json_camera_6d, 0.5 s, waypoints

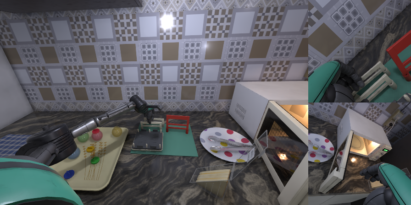R 399 44 159, 3 90 43, 56 -37 74, 96, tips 15 -12 123, 21 106 124, 4 106 125, -13 107 122, -28 104 102. L -20 107 781, 8 83 55, -25 55 -79, 24, tips 15 -28 124, 21 -66 125, 4 -67 125, -12 -67 122, -28 -69 109. Base. Head 34 23. Camera 517, -3 -90 -43
{"right": {"position": [0.399, 0.044, 0.159], "rotation": [-0.826, -0.223, 0.518, 0.563, -0.374, 0.737], "gripper": 0.096, "thumb": [0.015, -0.012, 0.123], "index": [0.021, 0.106, 0.124], "middle": [0.004, 0.106, 0.125], "ring": [-0.013, 0.107, 0.122], "little": [-0.028, 0.104, 0.102]}, "left": {"position": [-0.020, 0.107, 0.781], "rotation": [0.964, 0.080, -0.253, -0.254, 0.553, -0.794], "gripper": 0.024, "thumb": [0.015, -0.028, 0.124], "index": [0.021, -0.066, 0.125], "middle": [0.004, -0.067, 0.125], "ring": [-0.012, -0.067, 0.122], "little": [-0.028, -0.069, 0.109]}, "base": [0.000, 0.000, 0.000], "head": [0.599, 0.398]}

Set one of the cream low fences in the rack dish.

{"right": {"position": [0.398, 0.044, 0.159], "rotation": [-0.826, -0.223, 0.518, 0.563, -0.374, 0.737], "gripper": 0.096, "thumb": [0.015, -0.012, 0.123], "index": [0.021, 0.106, 0.124], "middle": [0.004, 0.106, 0.125], "ring": [-0.013, 0.107, 0.122], "little": [-0.028, 0.104, 0.102]}, "left": {"position": [-0.020, 0.126, 0.790], "rotation": [0.962, 0.085, -0.259, -0.261, 0.560, -0.787], "gripper": 0.024, "thumb": [0.014, -0.027, 0.124], "index": [0.021, -0.067, 0.125], "middle": [0.005, -0.066, 0.126], "ring": [-0.012, -0.067, 0.122], "little": [-0.028, -0.069, 0.109]}, "base": [0.000, 0.000, 0.000], "head": [0.598, 0.398]}
